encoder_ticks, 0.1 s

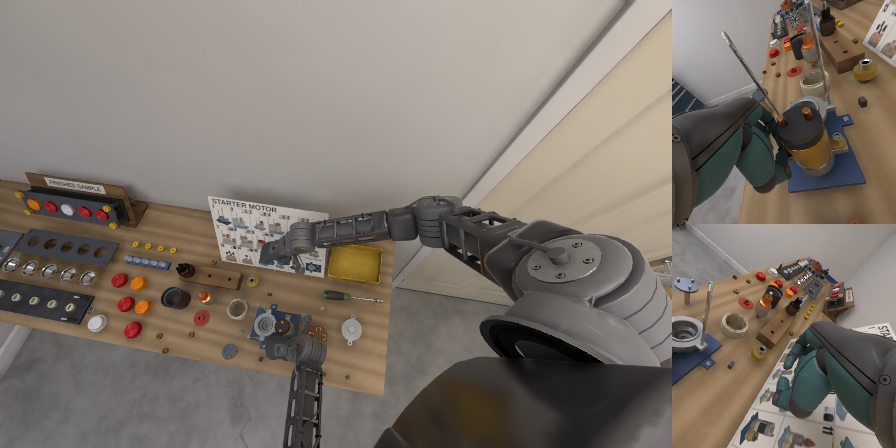R joints 29 30 -63 77 40 -33 4, 519 -109 173, 0 1 -100, 77 63 0, 5, tips 18 32 106, 18 62 108, 6 43 74, -10 40 66. L joints -3 3 -49 69 -42 -67 116, 352 56 67, 12 -10 -99, -68 -73 0, 0, tips 15 -37 106, 20 -57 108, 6 -44 70, -10 -41 62. Torso joints 744. Base. Camera 200 -46 1027, 28 -32 -90, -75 -66 0
2377,2394,1336,2922,2502,1672,2098,5,18,32,106,18,62,108,6,43,74,-10,40,66,2019,2077,1495,2831,1571,1282,3372,0,15,-37,106,20,-57,108,6,-44,70,-10,-41,62,744,0,0,2048

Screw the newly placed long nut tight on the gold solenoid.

2377,2394,1336,2922,2502,1671,2098,5,18,32,107,18,62,108,6,43,74,-10,40,66,2019,2077,1495,2830,1572,1283,3372,0,14,-47,102,21,-48,104,6,-44,70,-10,-41,62,744,0,0,2048
